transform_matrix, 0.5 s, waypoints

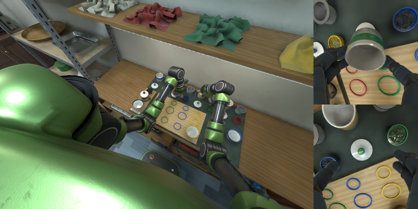R 657 -57 960, 16 -6 -98, -32 -95 1, 98, tips 0 -58 145, 12 57 147, -12 57 147. L 613 147 961, 31 20 -93, -35 -88 -31, 57, tips 0 38 145, 12 -39 147, -12 -35 147. Base. Camera 94 33 1630, 45 25 -86, 49 -87 0
right matrix: 0.933 -0.321 0.162 0.657 -0.315 -0.947 -0.061 -0.057 0.173 0.006 -0.985 0.960; gripper: 0.098; thumb: 0.000 -0.058 0.145; index: 0.012 0.057 0.147; middle: -0.012 0.057 0.147
left matrix: 0.883 -0.352 0.310 0.613 -0.423 -0.884 0.200 0.147 0.203 -0.308 -0.929 0.961; gripper: 0.057; thumb: 0.000 0.038 0.145; index: 0.012 -0.039 0.147; middle: -0.012 -0.035 0.147
base: 0.000 0.000 0.000

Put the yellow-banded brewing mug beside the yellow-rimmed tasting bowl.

right matrix: 0.959 -0.232 0.165 0.739 -0.228 -0.973 -0.043 -0.050 0.170 0.003 -0.985 0.958; index: 0.012 0.058 0.147
left matrix: 0.974 0.097 -0.203 0.571 0.080 -0.993 -0.090 0.144 -0.210 0.071 -0.975 0.960; gripper: 0.043; thumb: 0.000 0.027 0.144; index: 0.012 -0.027 0.146; middle: -0.012 -0.028 0.146
